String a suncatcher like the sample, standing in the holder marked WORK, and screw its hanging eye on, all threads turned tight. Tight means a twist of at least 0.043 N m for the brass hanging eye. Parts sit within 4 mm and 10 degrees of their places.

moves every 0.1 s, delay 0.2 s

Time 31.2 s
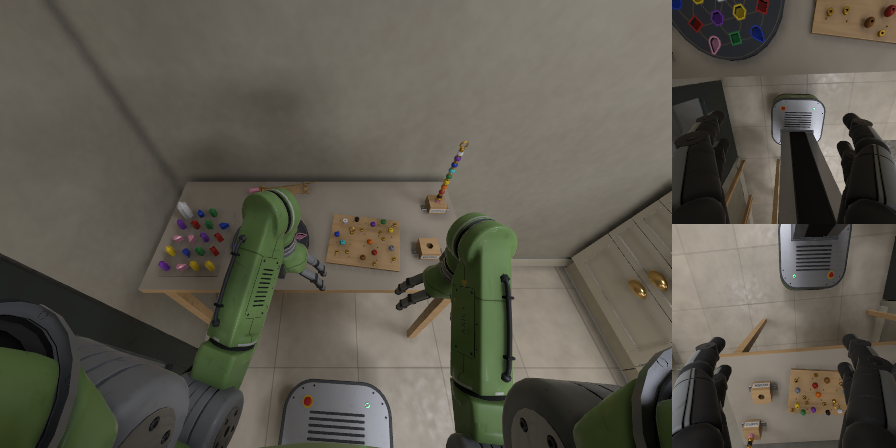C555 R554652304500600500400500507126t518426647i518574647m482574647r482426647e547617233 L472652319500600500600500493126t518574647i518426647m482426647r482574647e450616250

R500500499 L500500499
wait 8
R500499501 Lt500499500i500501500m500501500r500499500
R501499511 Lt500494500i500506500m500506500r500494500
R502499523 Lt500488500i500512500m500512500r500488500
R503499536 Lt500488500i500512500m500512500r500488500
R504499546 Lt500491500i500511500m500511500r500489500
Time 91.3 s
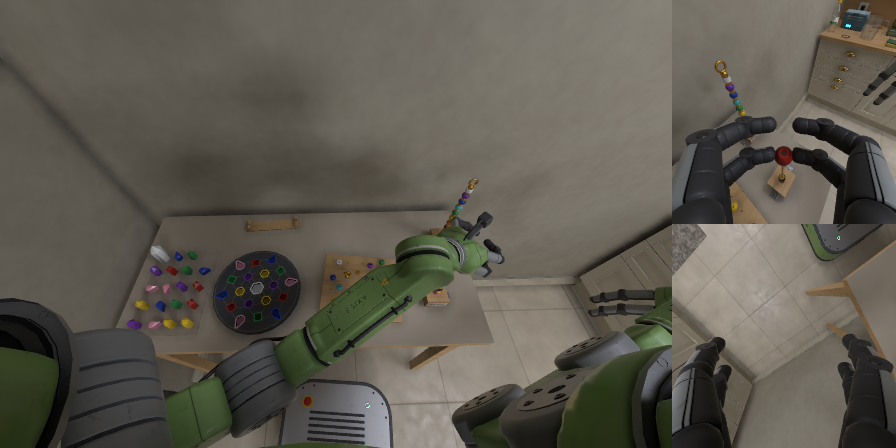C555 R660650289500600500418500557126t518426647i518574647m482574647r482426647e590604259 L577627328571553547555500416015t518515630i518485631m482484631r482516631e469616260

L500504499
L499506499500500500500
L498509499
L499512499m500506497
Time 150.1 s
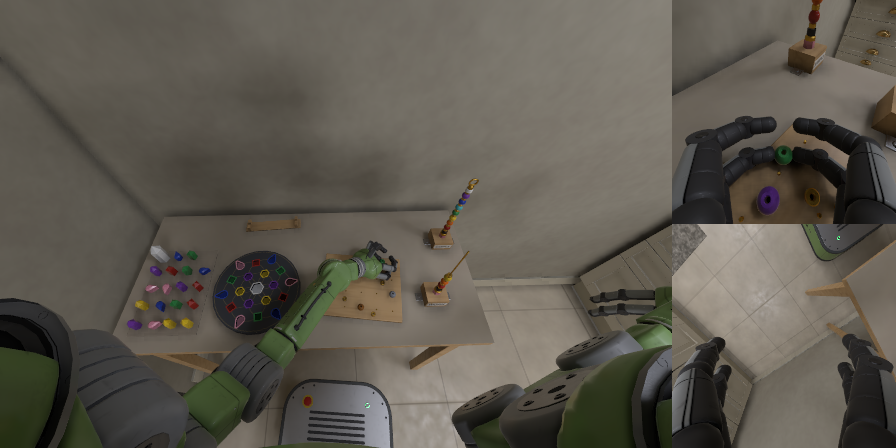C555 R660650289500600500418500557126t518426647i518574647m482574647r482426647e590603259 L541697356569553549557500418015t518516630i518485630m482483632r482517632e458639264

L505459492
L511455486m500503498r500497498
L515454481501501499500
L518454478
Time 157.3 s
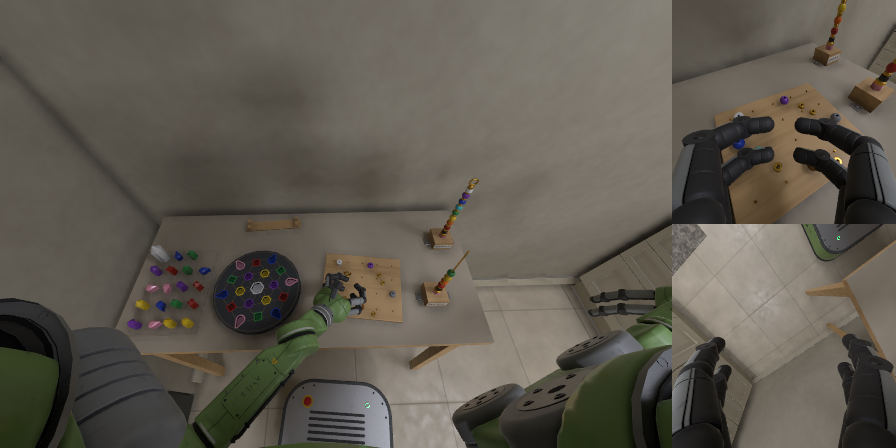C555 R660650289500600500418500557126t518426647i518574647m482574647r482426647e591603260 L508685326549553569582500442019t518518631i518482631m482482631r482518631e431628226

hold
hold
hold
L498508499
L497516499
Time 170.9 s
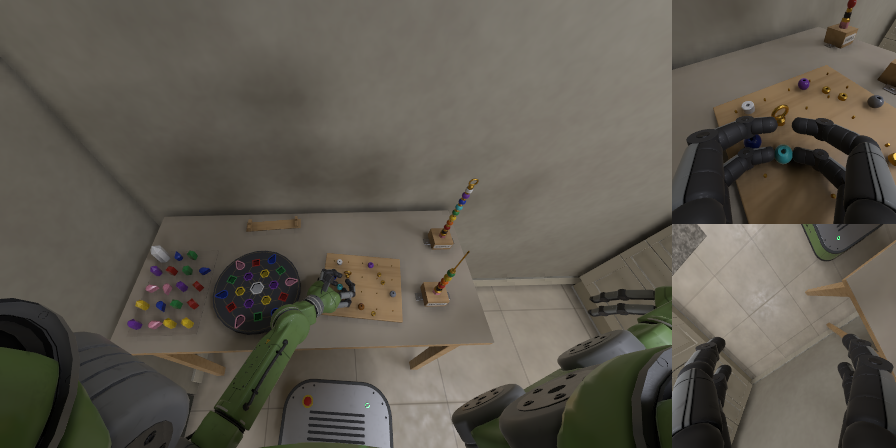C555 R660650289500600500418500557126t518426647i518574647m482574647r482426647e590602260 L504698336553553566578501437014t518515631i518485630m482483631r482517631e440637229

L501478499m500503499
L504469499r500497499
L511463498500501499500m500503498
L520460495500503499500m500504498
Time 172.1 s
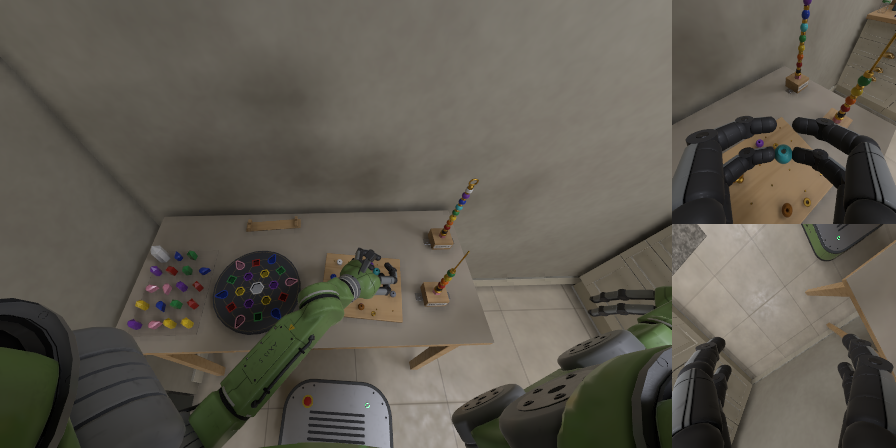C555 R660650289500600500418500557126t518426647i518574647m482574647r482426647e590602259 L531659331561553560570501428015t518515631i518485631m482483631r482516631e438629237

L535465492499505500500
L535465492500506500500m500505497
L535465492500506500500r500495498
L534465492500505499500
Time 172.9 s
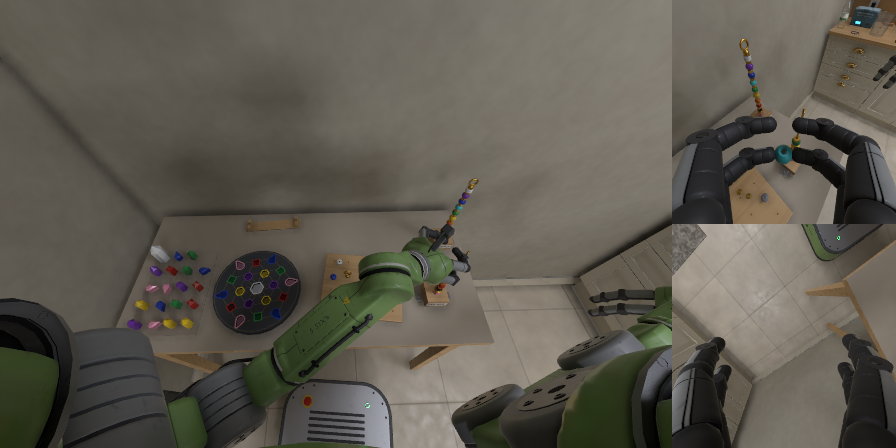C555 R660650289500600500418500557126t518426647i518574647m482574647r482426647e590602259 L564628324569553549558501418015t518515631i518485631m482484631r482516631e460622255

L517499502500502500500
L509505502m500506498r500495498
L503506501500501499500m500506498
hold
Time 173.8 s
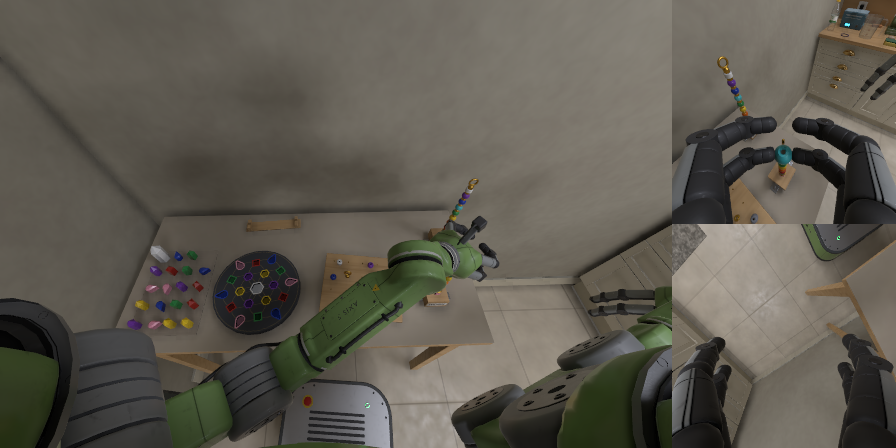C555 R660650289500600500418500557126t518426647i518574647m482574647r482426647e590602259 L573627325571553546555500416015t518515631i518485631m482484631r482516630e466621259

L510500506
L508500505
L504501503r500494498
L501503501
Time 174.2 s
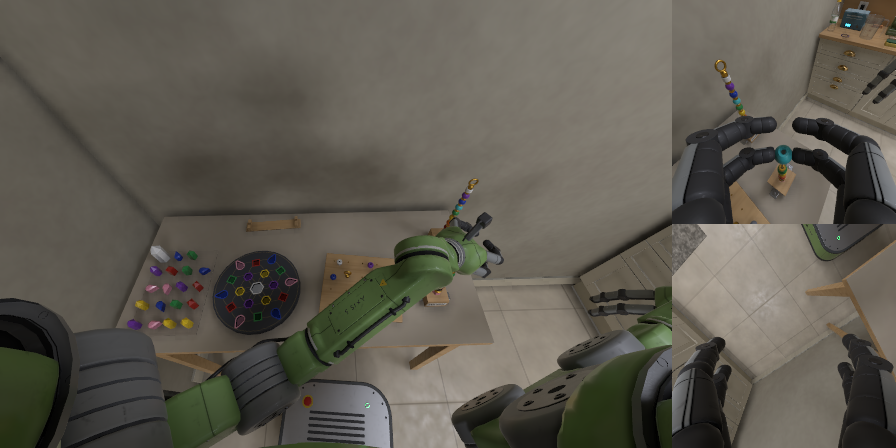C555 R660650289500600500418500557126t518426647i518574647m482574647r482426647e590602259 L577627327571553546555500416015t518515631i518485631m482484631r482516630e470620261

L499504499
L499506499r500494498
L499509499
L499511499
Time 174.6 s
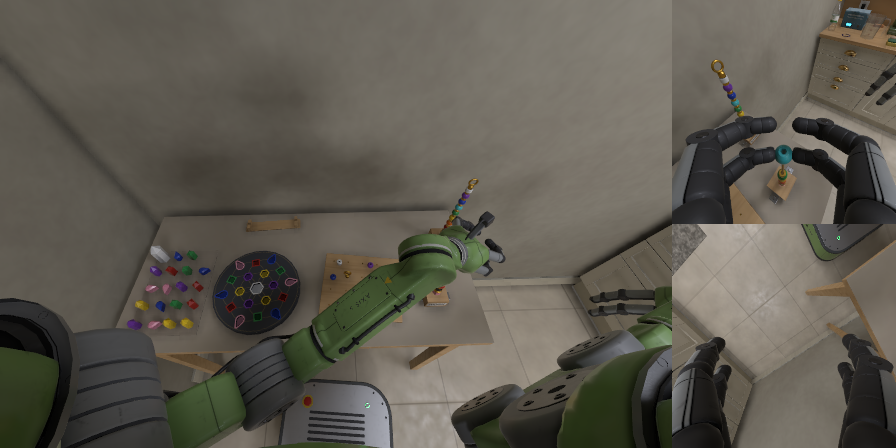C555 R660650289500600500418500557126t518426647i518574647m482574647r482426647e590602259 L578629328571553546555500416015t518515631i518485631m482484631r482516631e470620261

L499517499r500493498
L499522499
L499528499
L498532499
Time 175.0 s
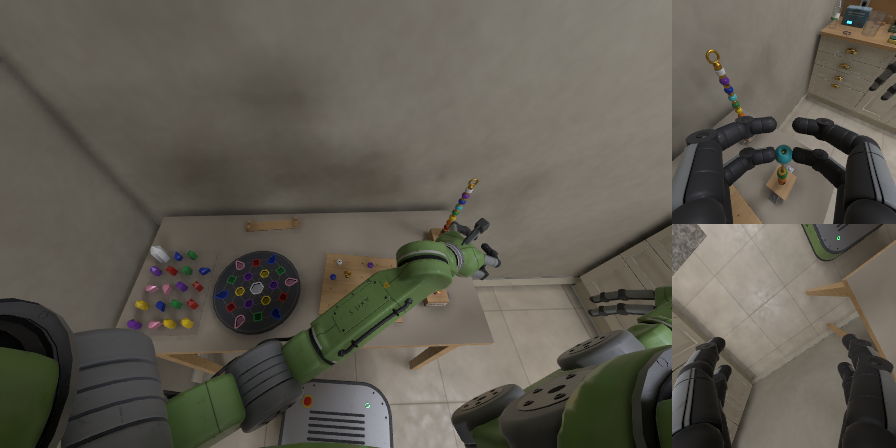C555 R660650289500600500418500557126t518426647i518574647m482574647r482426647e590602259 L578636328571553546555500416015t518515631i518485631m482484631r482516631e469623260

L498531499m500507497
L499526499r500493497
L499519499
L499512499
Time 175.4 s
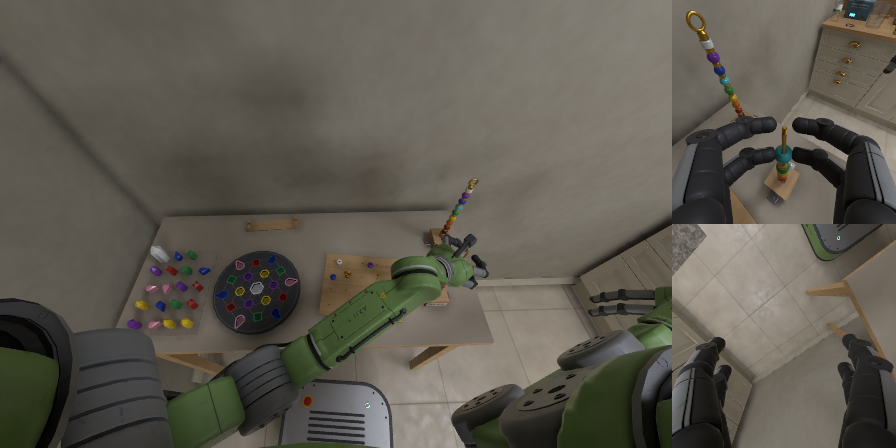C555 R660650289500600500418500557126t518426647i518574647m482574647r482426647e590602259 L578649328571553546555500416015t518515631i518485631m482484631r482516631e468627260

hold
L499500499r500493496
hold
hold
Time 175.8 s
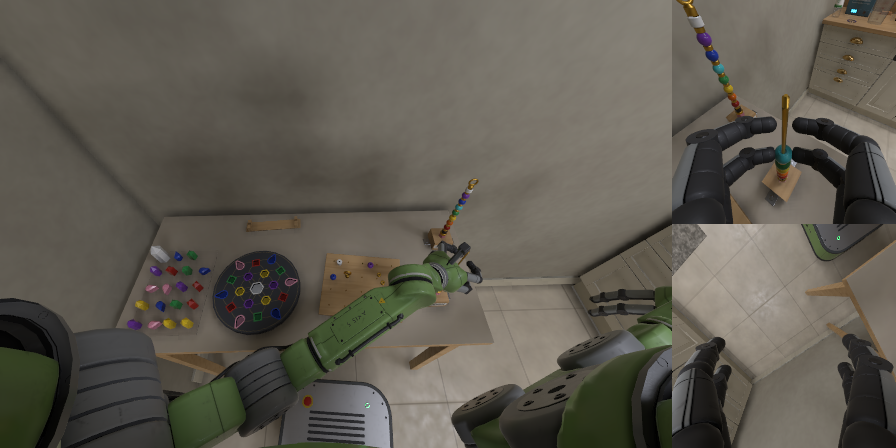C555 R660650289500600500418500557126t518426647i518574647m482574647r482426647e590602259 L578653328571553546555500416015t518515631i518485631m482484631r482516631e467628259

hold
hold
Lt500505500i500495500m500502497r500498497
Lr500499497
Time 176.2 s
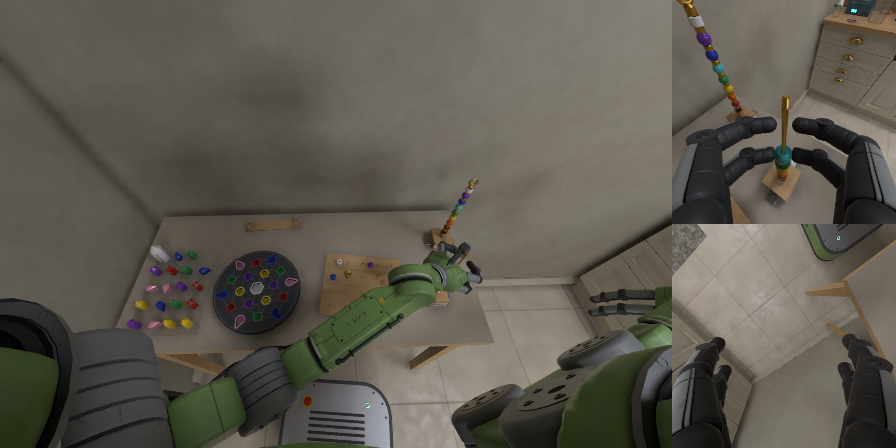C555 R660650289500600500418500557126t518426647i518574647m482574647r482426647e590602259 L578654328571553546555500416015t518515631i518485631m482484631r482516631e467628259

Lm500501497r500500498
Lm500501498r500500499
Lm500500498r500501499
Lm500499500r500501500
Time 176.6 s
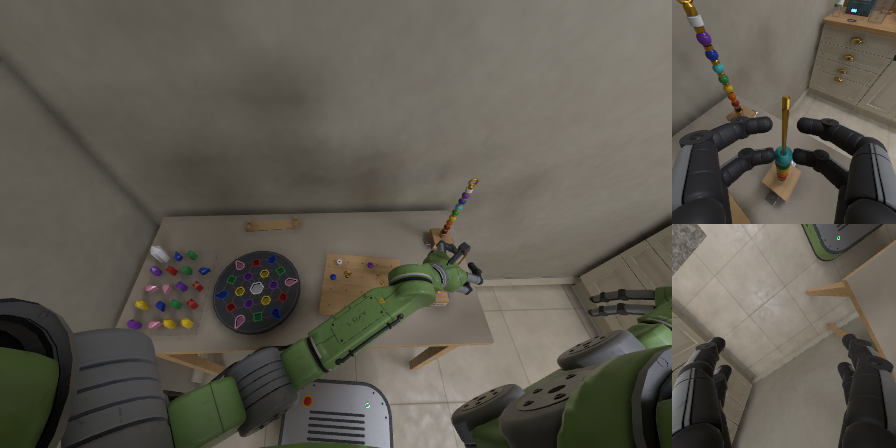C555 R660650289500600500418500557126t518426647i518574647m482574647r482426647e590602259 L578654328571553546555500416024t518520631i518480631m482483629r482517629e467628259

L494498496r500501500
L486497490m500499501r500501501
L478497487500499500500t500497499i500502499r500500501
L472499487500497500500t500495498i500505498m500503500r500497500
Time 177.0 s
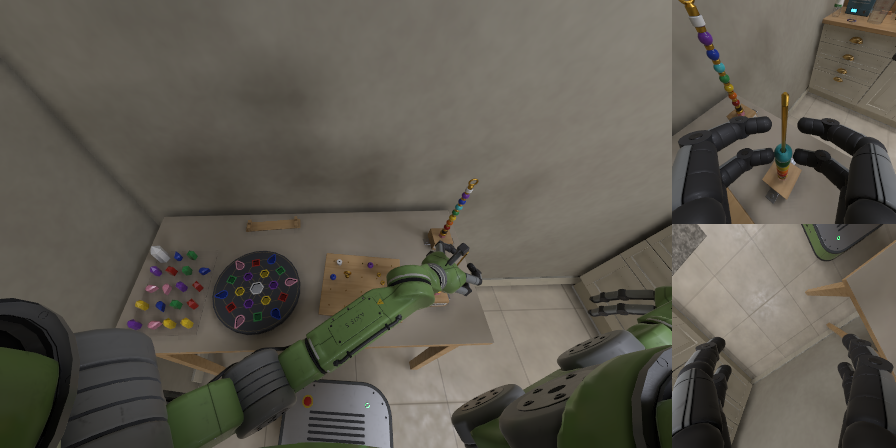C555 R660650289500600500418500557126t518426647i518574647m482574647r482426647e589602259 L575653326571553546555500416025t518520631i518480631m482482629r482518629e464628258

L469505495500492500500t500498499i500501500m500499501r500500501
L467517508500487500500t500498499i500504499m500503500r500497499
L467524517500484499500t500501501i500499501m500499501r500501501
L468527521500482500500m500499501r500501501
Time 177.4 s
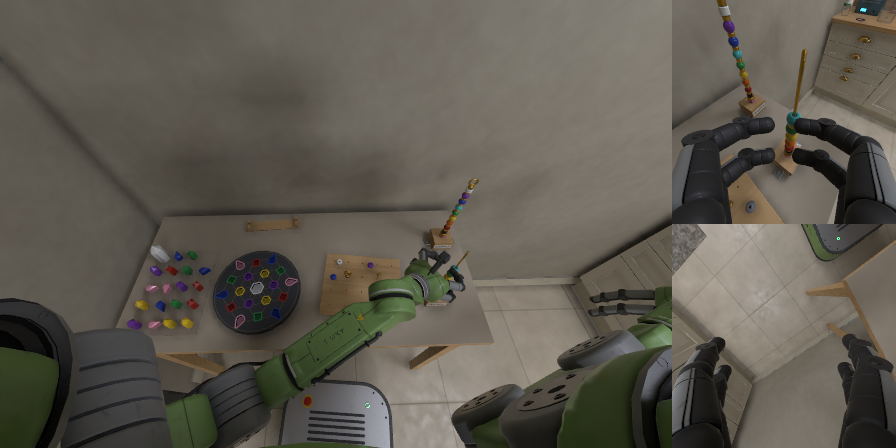C555 R660650289500600500418500557126t518426647i518574647m482574647r482426647e590602260 L565655325567553552561500421018t518517630i518483630m482483629r482517630e457629253

L468527522500482500500
L468527523501481500500
L468527522501481500500
L468527521500481500500
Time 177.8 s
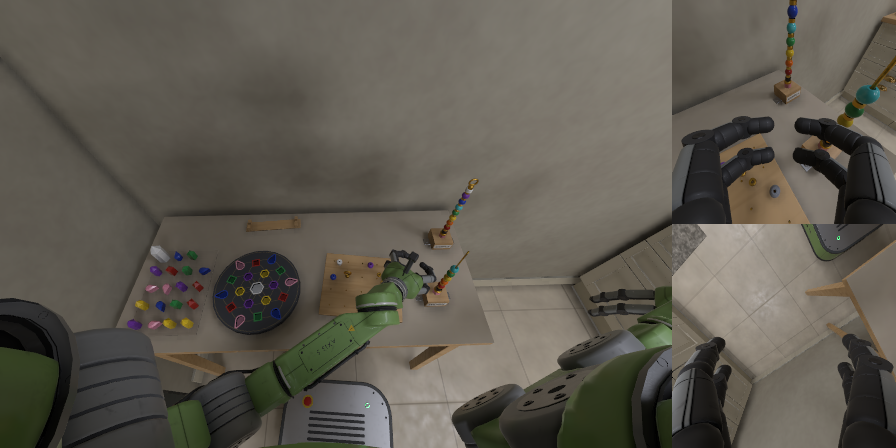C555 R660650289500600500418500557126t518426647i518574647m482574647r482426647e590602259 L548668336549553569582500442020t518518630i518482630m482482630r482518630e453633251

L471527519500483500500
L477526515501486500500
L484525510501490501500
L492521504
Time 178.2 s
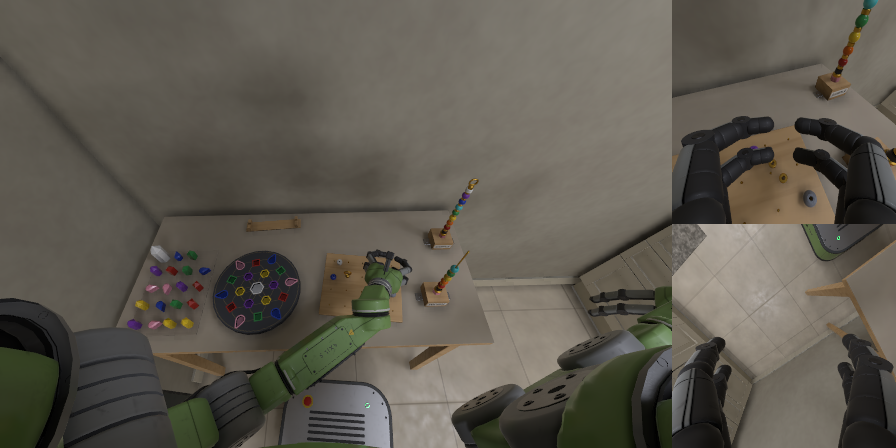C555 R660650289500600500418500557126t518426647i518574647m482574647r482426647e590602259 L536680345531553579593499464020t518518630i518482630m482482630r482518630e454636252

L497515500
L498506499
hold
L499499499
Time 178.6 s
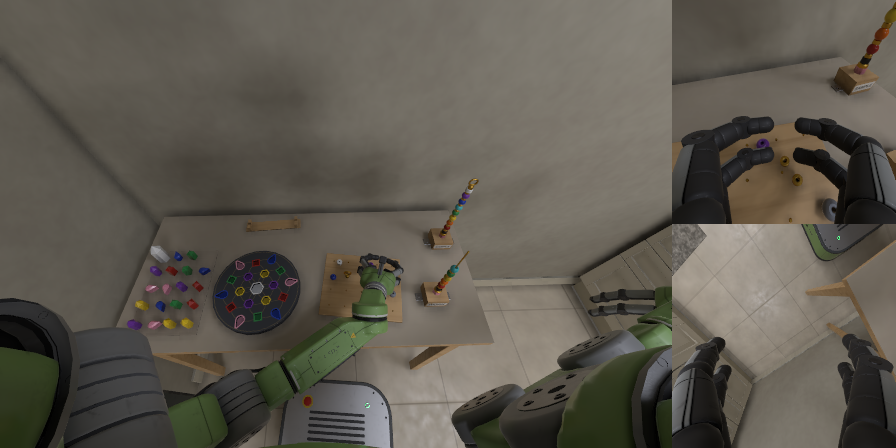C555 R660650289500600500418500557126t518426647i518574647m482574647r482426647e590602259 L534687346527553581595500468020t518518630i518482630m482482630r482518630e455638252

hold
L500504499
L500512499499500499500
L500518498
L500520499
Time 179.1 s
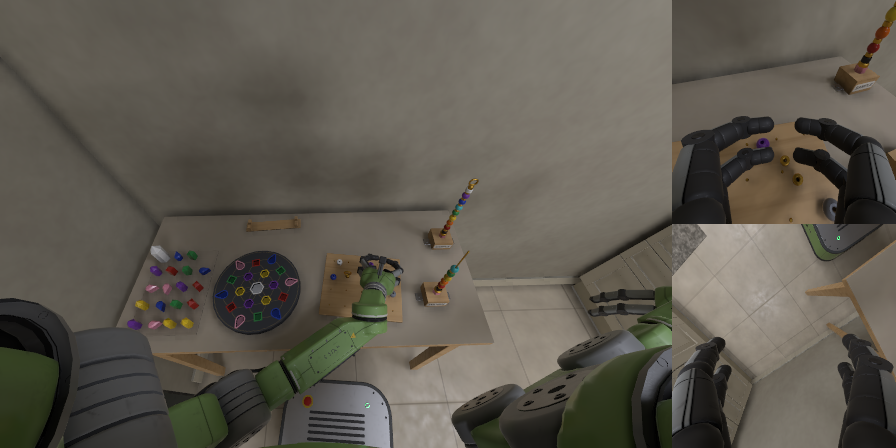C555 R660650289500600500418500557126t518426647i518574647m482574647r482426647e590602259 L534688346527553581595501468020t518518630i518482630m482482630r482518630e455638253

L500518499
L500512499
L499507498
L499502499
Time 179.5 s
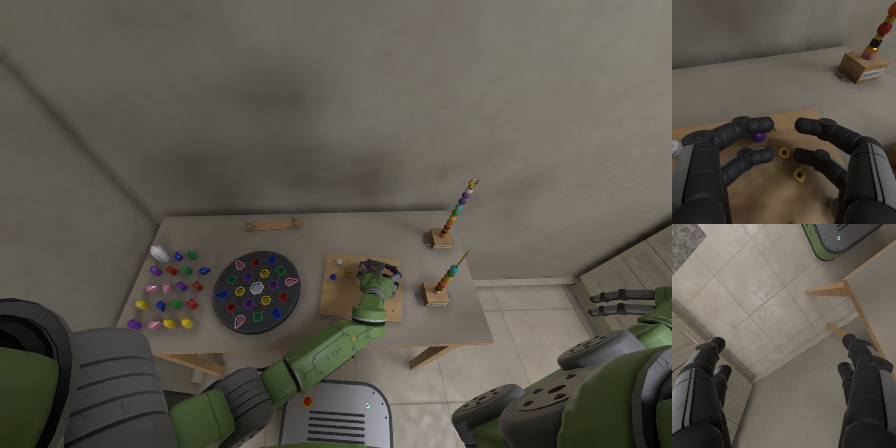C555 R660650289500600500418500557126t518426647i518574647m482574647r482426647e590602259 L535697346527553580595499468020t518518630i518482630m482482630r482518630e457640254

hold
hold
Lt500495500i500505500m500505500r500495500
hold
Lr500495500
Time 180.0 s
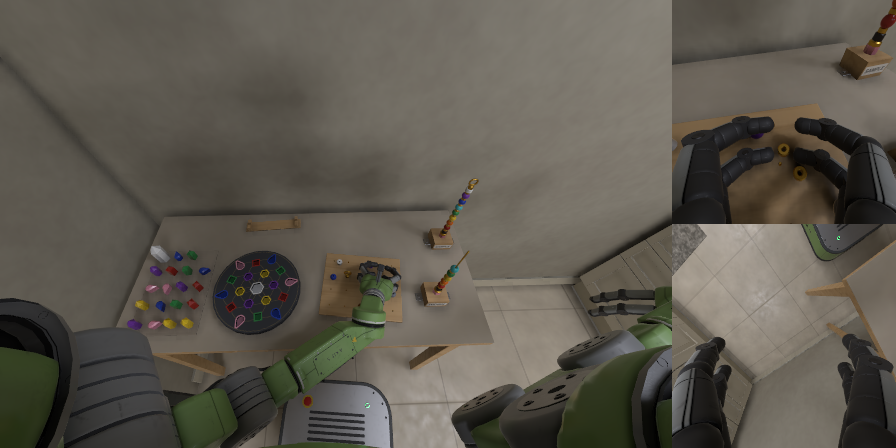C555 R660650289500600500418500557126t518426647i518574647m482574647r482426647e590602259 L535698346527553580595499468018t518517631i518483630m482483630r482518630e457640254

Lt500497500i500505500m500505500r500495500
Lt500497500i500505500m500505500r500495500
Lr500495500
Lt500497500i500505500m500500499r500500499
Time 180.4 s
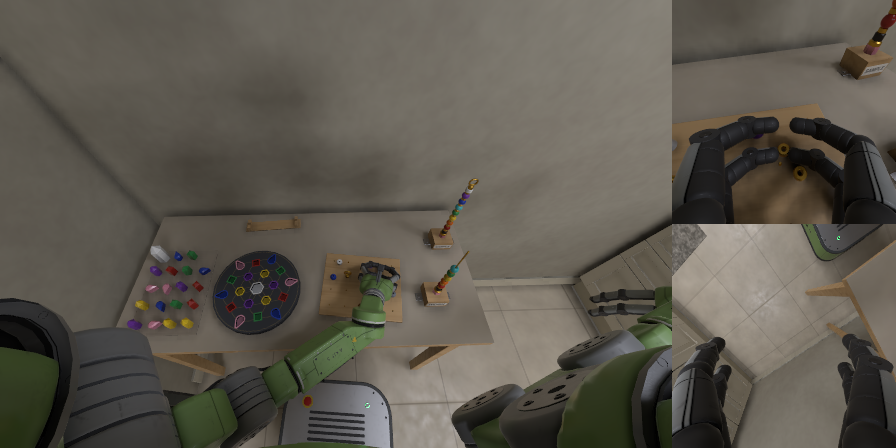C555 R660650289500600500418500557126t518426647i518574647m482574647r482426647e590602259 L535698346527553580595499468007t518512631i518489630m482488631r482512631e457640254

Lt500496500i500505500m500499499r500500499
Lt500496500i500505500
Lt500496500
Lt500500499i500501499m500501499r500498499
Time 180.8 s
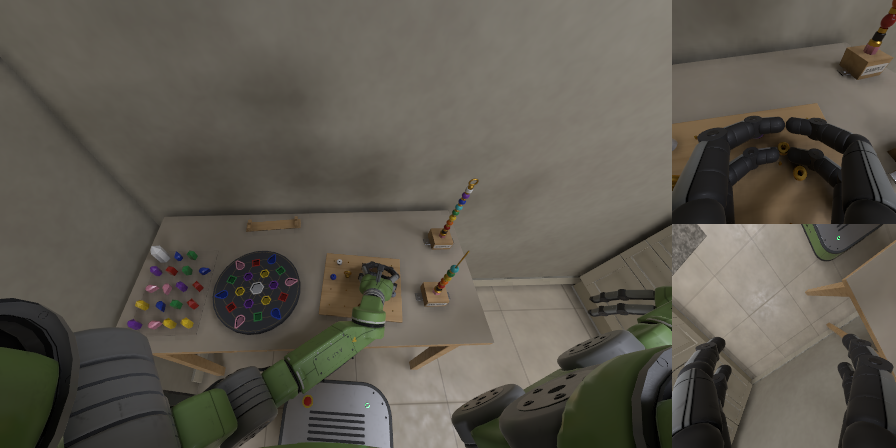C555 R660650289500600500418500557126t518426647i518574647m482574647r482426647e590602259 L535698346527553580595499468000t518508631i518493631m482488630r482512631e457640254

Lt500499499i500503498m500503499r500497499
hold
Lr500497499
Lm500503499
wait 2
L499491499
L499481499
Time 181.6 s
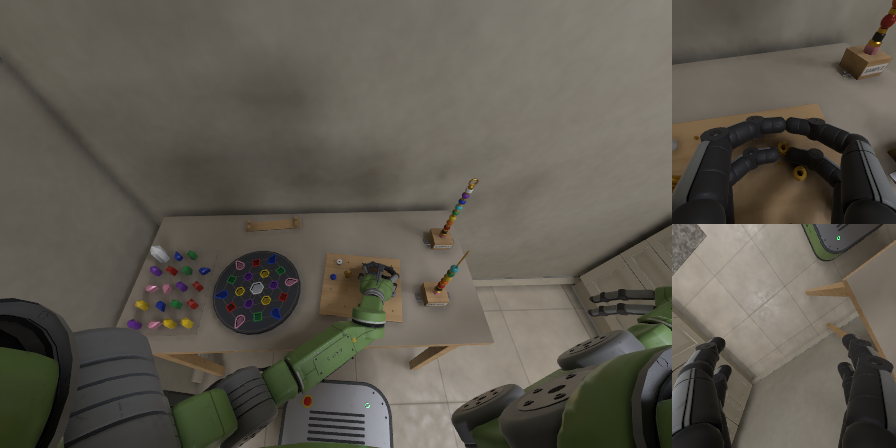C555 R660650289500600500418500557126t518426647i518574647m482574647r482426647e590602259 L535698346527553580595499468000t518508631i518494630m482488631r482512631e457640254

L501470498
L504462496500501500500
L510456494500506500500
L516453491500511500500
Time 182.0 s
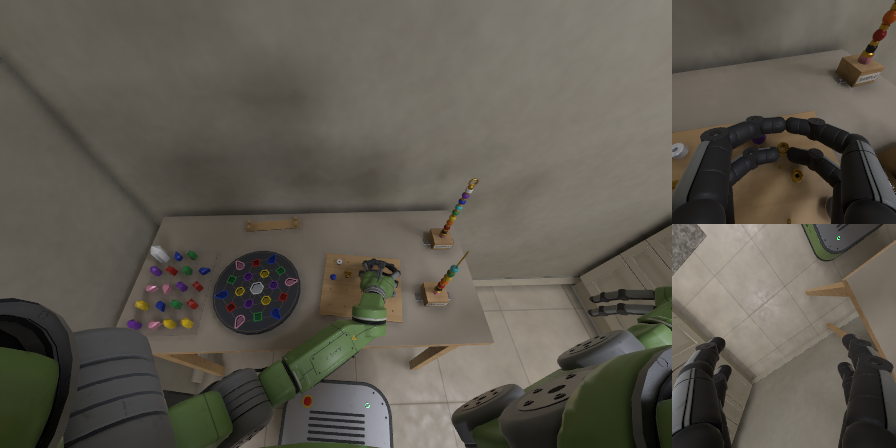C555 R660650289500600500418500557126t518426647i518574647m482574647r482426647e590602259 L535689345528553580595499468000t518508631i518494630m482488631r482512631e455638252

L520453488501513500500
L522454487501514500500
L522455487500514500500
L522455487500513500500
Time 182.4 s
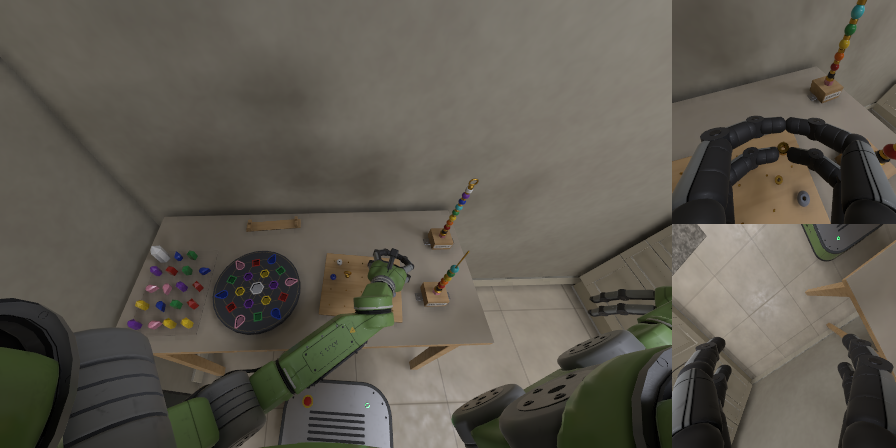C555 R660650289500600500418500557126t518426647i518574647m482574647r482426647e590602259 L542671342538553576589500455000t518508631i518494630m482488631r482512631e454634251

L522455486500513500500
L522455486500514500500
L522455486500514500500
L522455486500514499500
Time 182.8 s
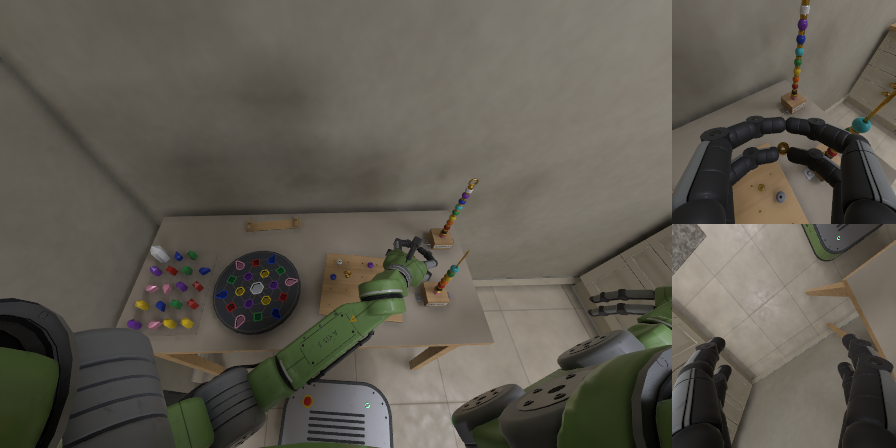C555 R660650289500600500418500557126t518426647i518574647m482574647r482426647e590602259 L554649335554553565577500436000t518508631i518494630m482488631r482512631e456628253

L522456487500514499500
L521459488500513500500
L520472491499510500500
L518485496499507500500
